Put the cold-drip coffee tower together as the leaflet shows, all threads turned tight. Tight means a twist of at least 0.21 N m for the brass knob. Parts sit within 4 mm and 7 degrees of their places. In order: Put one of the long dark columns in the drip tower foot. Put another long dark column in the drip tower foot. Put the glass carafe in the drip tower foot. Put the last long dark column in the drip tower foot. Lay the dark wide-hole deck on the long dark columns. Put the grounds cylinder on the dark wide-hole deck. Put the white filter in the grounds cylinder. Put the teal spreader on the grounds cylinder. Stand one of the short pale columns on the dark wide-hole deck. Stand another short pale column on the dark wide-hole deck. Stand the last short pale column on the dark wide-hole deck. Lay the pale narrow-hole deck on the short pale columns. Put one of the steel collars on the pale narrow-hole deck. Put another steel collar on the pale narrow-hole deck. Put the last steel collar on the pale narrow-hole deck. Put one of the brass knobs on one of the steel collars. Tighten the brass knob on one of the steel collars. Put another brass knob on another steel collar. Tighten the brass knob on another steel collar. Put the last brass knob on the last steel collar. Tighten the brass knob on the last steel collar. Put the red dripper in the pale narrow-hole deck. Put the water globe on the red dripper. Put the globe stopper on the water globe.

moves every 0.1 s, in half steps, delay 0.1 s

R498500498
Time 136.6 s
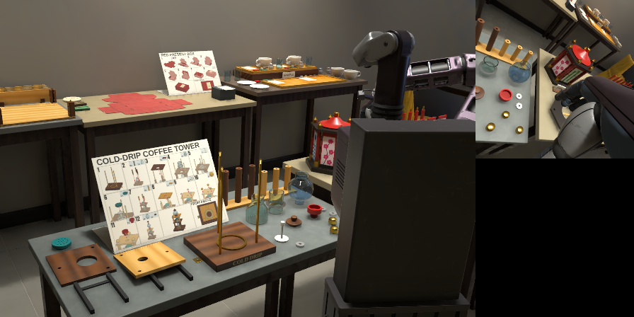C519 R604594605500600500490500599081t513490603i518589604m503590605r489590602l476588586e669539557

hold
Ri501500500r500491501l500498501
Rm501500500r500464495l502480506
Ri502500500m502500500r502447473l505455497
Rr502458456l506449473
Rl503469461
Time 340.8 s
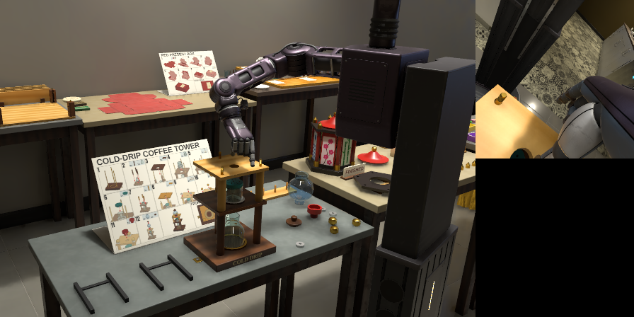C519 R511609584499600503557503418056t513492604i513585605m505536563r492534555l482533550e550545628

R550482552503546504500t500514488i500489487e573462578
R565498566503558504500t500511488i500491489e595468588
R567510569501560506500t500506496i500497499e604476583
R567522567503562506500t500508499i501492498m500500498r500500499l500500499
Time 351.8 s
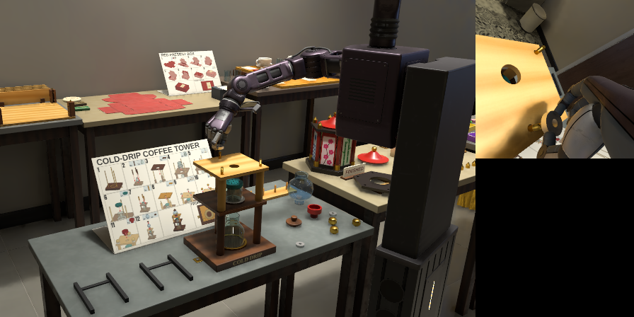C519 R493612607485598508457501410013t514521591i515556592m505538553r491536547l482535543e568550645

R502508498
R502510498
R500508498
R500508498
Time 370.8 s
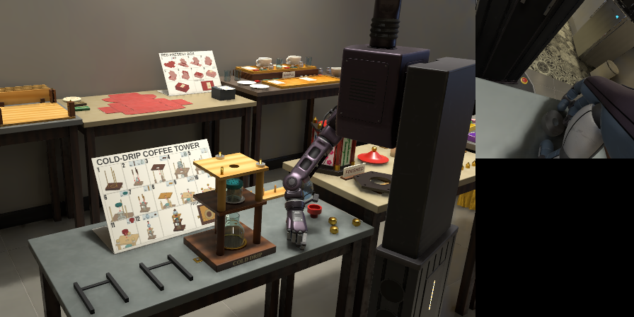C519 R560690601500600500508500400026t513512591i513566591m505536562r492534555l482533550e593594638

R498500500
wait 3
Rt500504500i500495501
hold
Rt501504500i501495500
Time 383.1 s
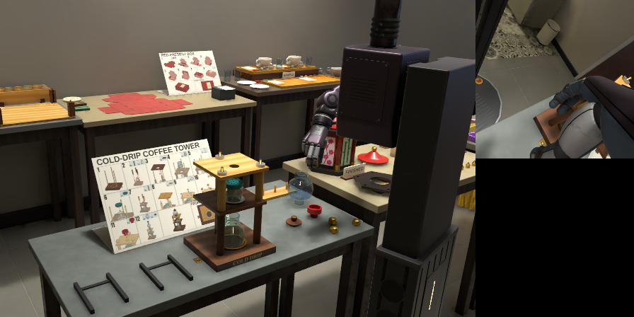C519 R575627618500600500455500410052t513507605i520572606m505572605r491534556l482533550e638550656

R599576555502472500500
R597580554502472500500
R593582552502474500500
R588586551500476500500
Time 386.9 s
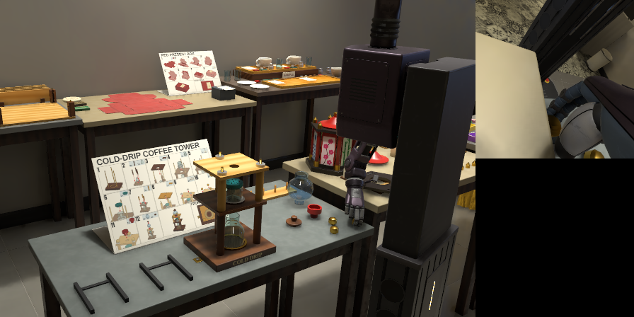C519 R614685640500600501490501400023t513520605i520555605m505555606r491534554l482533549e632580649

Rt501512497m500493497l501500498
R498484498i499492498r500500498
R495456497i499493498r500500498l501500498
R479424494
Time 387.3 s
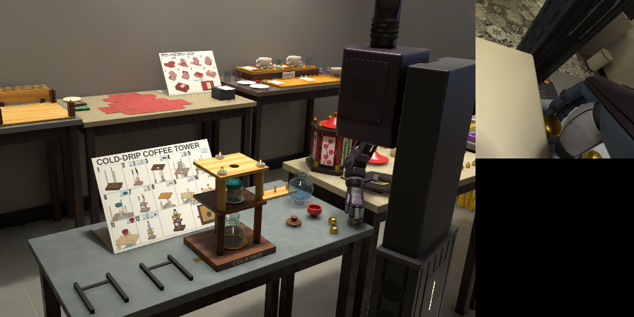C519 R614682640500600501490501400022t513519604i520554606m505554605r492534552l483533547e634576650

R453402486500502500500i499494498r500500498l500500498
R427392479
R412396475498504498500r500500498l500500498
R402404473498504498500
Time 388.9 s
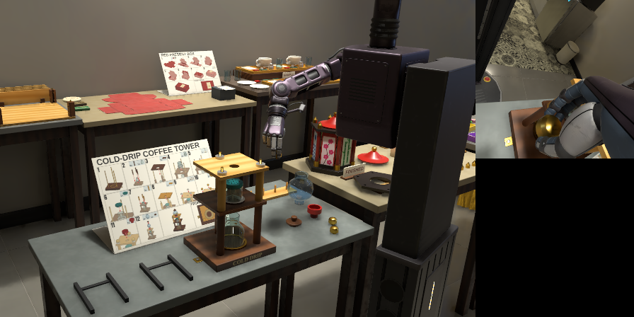C519 R536616619501600500480500402022t513519604i520554605m505554605r492535547l482535543e600550659

R378438463500506502500e398472466
R380444465500506502500e399476457
R382450464500506502500
R392462467
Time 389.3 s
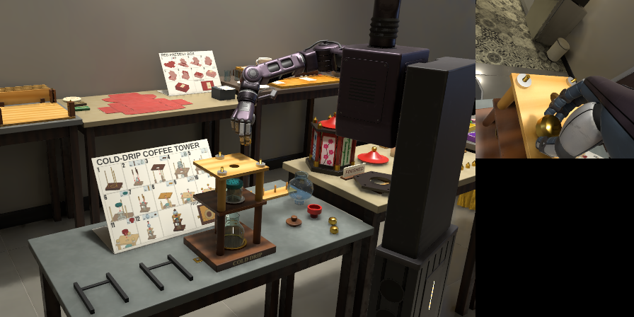C519 R508604611501600499476500403022t513519604i520554605m505554605r492535547l482535543e573545649

R410474472500504502500
R437498479
R465518488
R489526496
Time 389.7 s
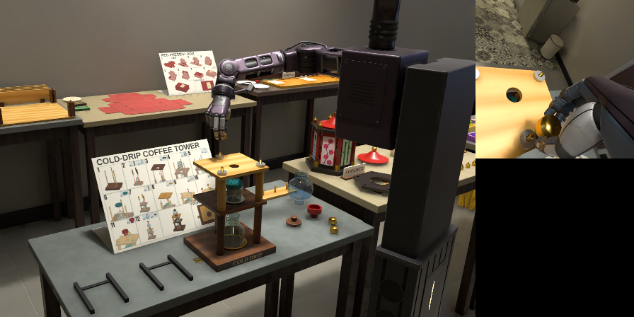C519 R494602607501600499474500403022t513519604i520554605m505554605r492535547l482535543e561547640

hold
hold
hold
hold
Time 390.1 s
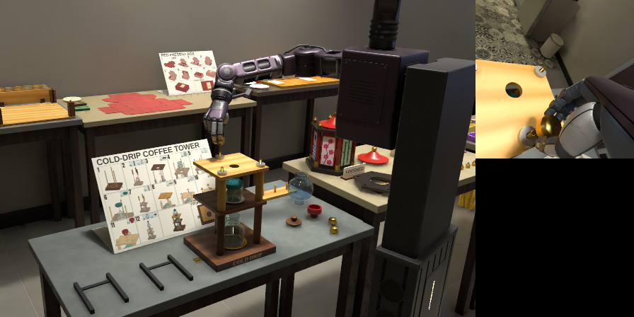C519 R494604607500600499474499403022t513519604i520554605m505554605r492535547l482535543e561548640

R500500498
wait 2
R501504496
R501510496
R501512496
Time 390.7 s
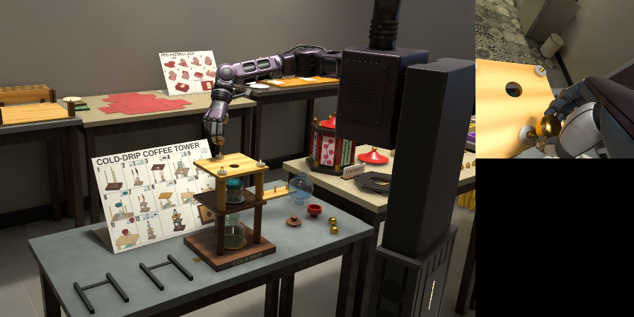C519 R494605607500600499474500403022t513519604i520554605m505554605r492535547l482535543e561549640

R502510498
R502510498
R502510498e500496498
R501508496e495496497
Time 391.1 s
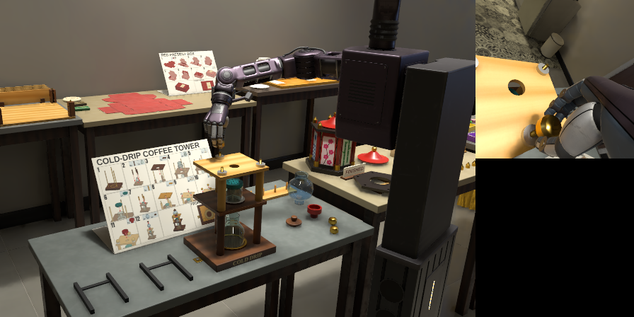C519 R494607607500600499474500403022t513519604i520554605m505554605r492535547l482535543e561550640

R501508496e498504498
R501510496
R500508498
R500506498
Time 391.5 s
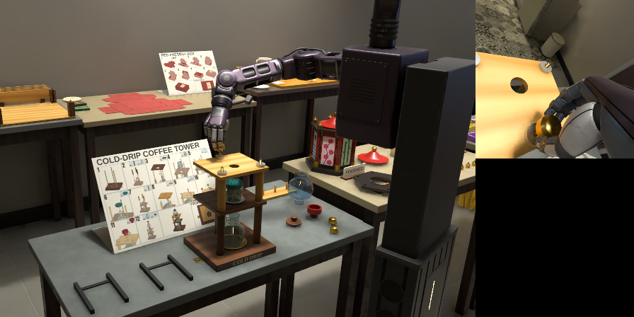C519 R494609607500600499474500403022t513519604i520554605m505554605r492535547l482535543e560551639

R502508498
R502508498
R500510498
R500510498
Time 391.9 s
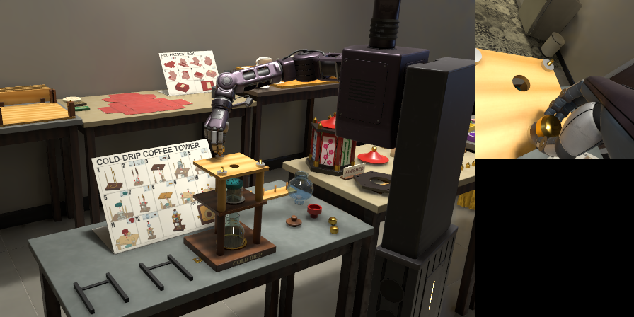C519 R494611607500600499474500403022t513519604i520554605m505554605r492535547l482535543e560552639

R502508498
R500504498
R500498498
hold
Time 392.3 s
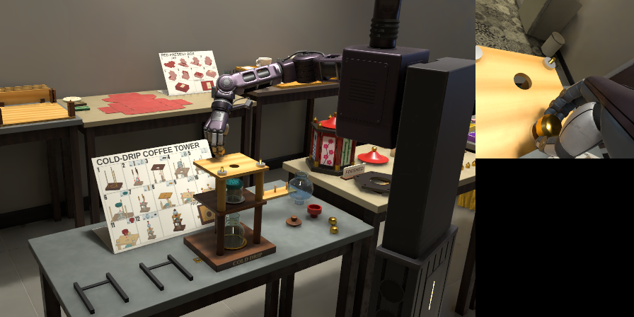C519 R494612607500600500474500403022t513520604i520555605m505554605r492535547l482535543e560553639

hold
hold
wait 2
R500500498500512500500
R500502498502534500500
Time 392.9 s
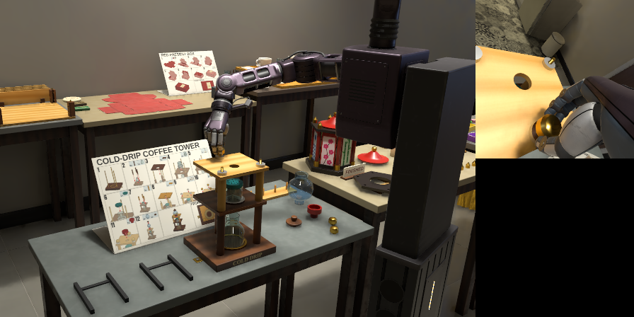C519 R494612607500600499474500404022t513520604i520555605m505554605r492535547l482535543e560553639

R500502498502554500500
R500502498500562500500
R500500498500562500500
R500500498500562500500
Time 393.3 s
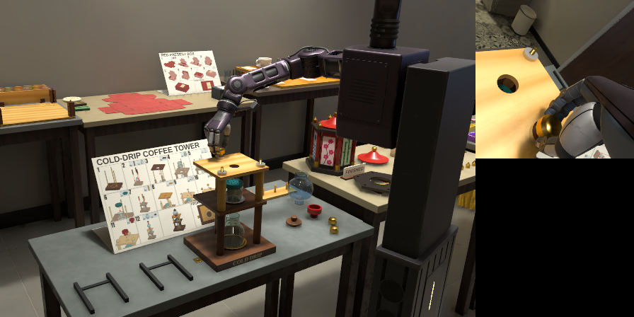C519 R494612607500600500437500423022t513519604i520554605m505554605r492535547l482535543e566547644

R500502498500562500500
R500502498500562500500
R502500498498552500500
R502500498498530500500
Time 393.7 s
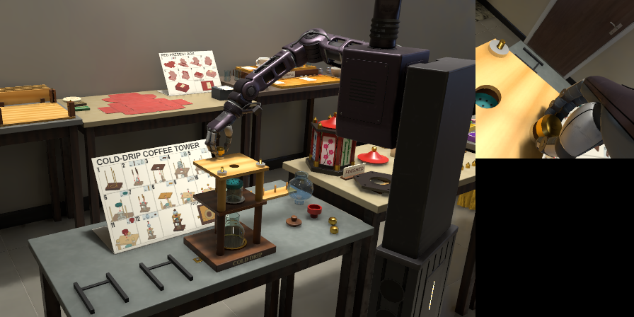C519 R494612607500600500411500454022t512520604i520554605m505555605r492535547l482535543e564531641

hold
hold
Rt503512498m499493498r500501499
Rt503510499i500495499m499494499e492488489
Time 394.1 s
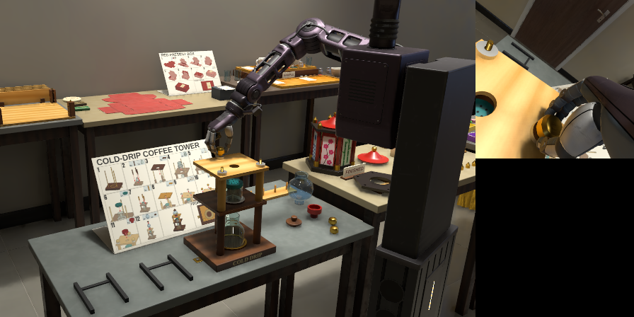C519 R494612607500600499409499458022t512520604i520554605m505555605r492535547l482535543e563528639

Rt501504500i500498500m500498500r499500500
R500502498502496500500t499499500i500501500m501501500r500499501
R500502498500486500500t499497499i499503499m501503499
R500502498500476498500t499495499i500505499m500505499
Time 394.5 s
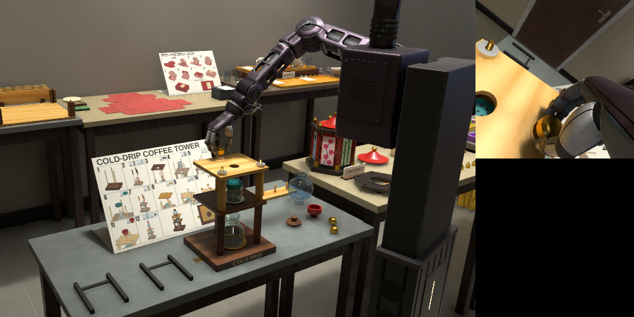C519 R494612607500600500410500456025t512518605i520555606m505556606r492535547l482535543e562527638

R500500498500468500500t500485500i500517500m500516500r500499503l500500501
R499498494500466500500t501479500i500524500m500523500l501497503
R500498490500464500500t501485500i500519500m500519500l500499503
R500500490500464500500r500500505l500499502
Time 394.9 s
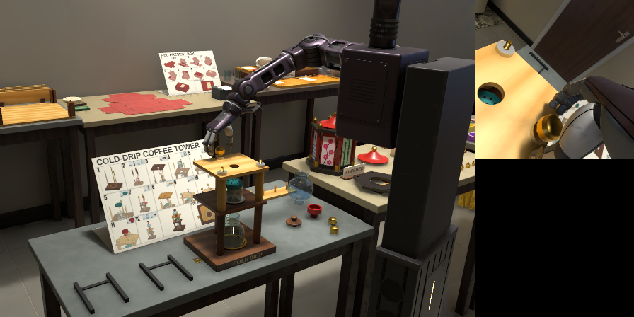C519 R494613606500600500422500438062t512501605i520575605m506575606r492534550l482533545e566540644

R501500492500464500500r500500504l500500501
R499500492500464500500l500500501
R498498490500464500500r500500502l500500501
R498500490500466500500l500500501
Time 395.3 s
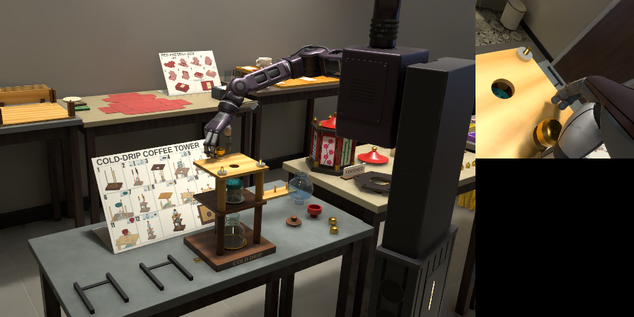C519 R494613605501600499443500418071t512497604i520581605m506581605r492534554l482533547e565550643

R498500490500466500500l500500501
R499500492500464500500l500500501
R499498492500464500500l501500502e478508478
R501500492502466502500
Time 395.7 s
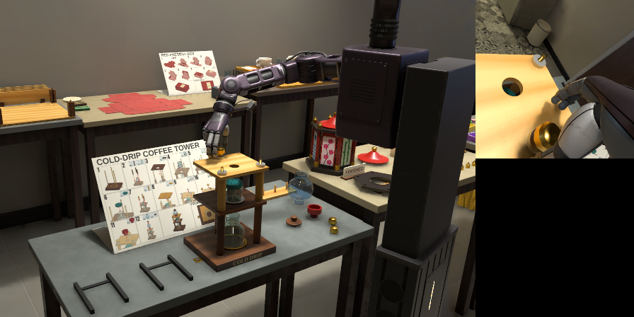C519 R493613604501600499465499406071t512497604i520581605m506581605r492534555l482533548e561554640

R502500487502478502500
R505500483
R506498479
R506498477
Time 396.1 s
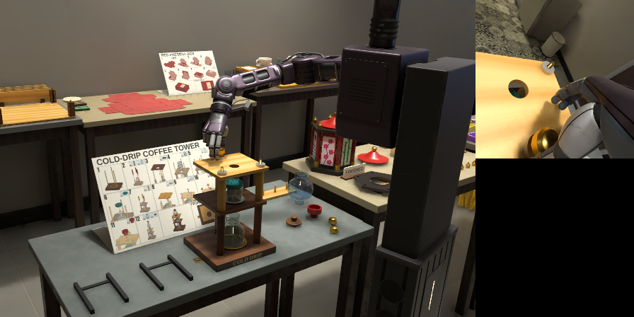C519 R494613602500600500474500403071t512497604i520581605m506581605r492534556l482533549e560554638

R504498475
R501500473
R497500472t500506501
R493498471
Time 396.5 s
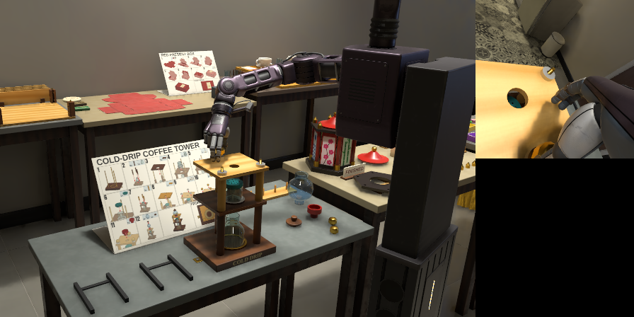C519 R495613598500600500474500404077t515492603i520581605m506581605r492534556l482533549e560553638

R486498476t496509502
R480500481t493510502
R476500490t491510502
R476500500500498500500t489508501
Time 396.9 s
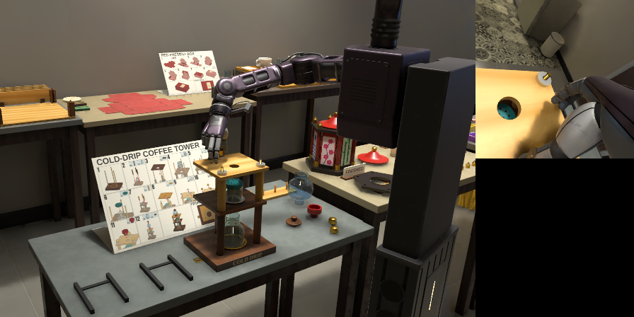C519 R493613594501600500473500404071t522497605i520581605m506581605r492534556l482533549e557554636

R477502508
R480504516t485499499
R490504522t487494498
R500502524t490491498
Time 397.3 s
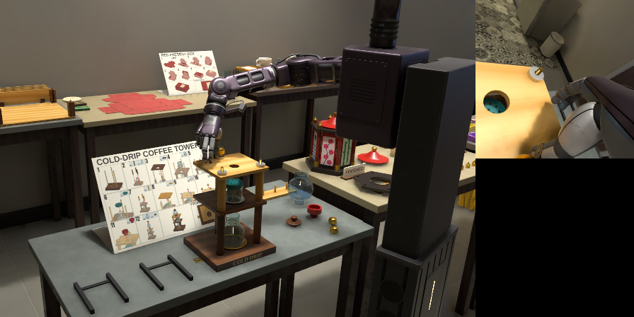C519 R489613596501600500474500403060t508508605i520581605m506581605r492534556l482533549e555555632

R508500521t496489498
R515500516t501489498
R520500509t503490499e511490516
R520498500t506493499e515490518
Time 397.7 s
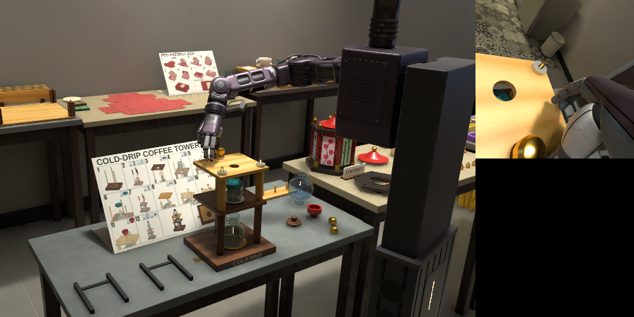C519 R490613599500600500474500403070t501498603i520581605m506581605r492534556l482533549e556555634

R519498493t509497501e513494514
R518498487t512500501
R515498479t513503502
R508500474t513506502
